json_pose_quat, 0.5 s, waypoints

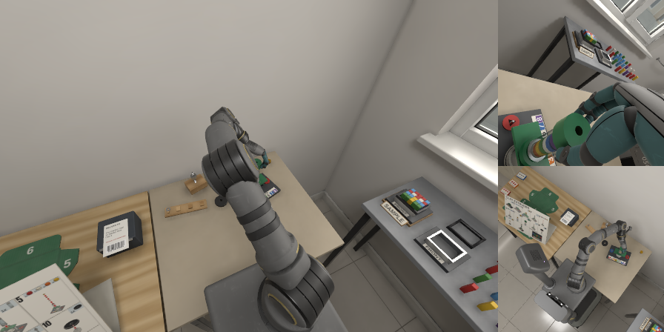R 486 -112 182, 0 -4 -100, -66 -75 3, 39, tips 13 12 105, 18 64 106, 3 63 105. Base. Camera 13 127 749, 62 -27 -74, -40 -92 0
{"arm": {"position": [0.486, -0.112, 0.182], "rotation": [0.017, 0.936, -0.351, 0.006], "gripper": 0.039, "thumb": [0.013, 0.012, 0.105], "index": [0.018, 0.064, 0.106], "middle": [0.003, 0.063, 0.105]}, "base": [0.000, 0.000, 0.000]}

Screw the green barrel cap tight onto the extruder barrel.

{"arm": {"position": [0.487, -0.112, 0.183], "rotation": [0.014, 0.989, 0.147, 0.015], "gripper": 0.050, "thumb": [0.013, 0.008, 0.105], "index": [0.018, 0.071, 0.105], "middle": [0.004, 0.070, 0.106]}}
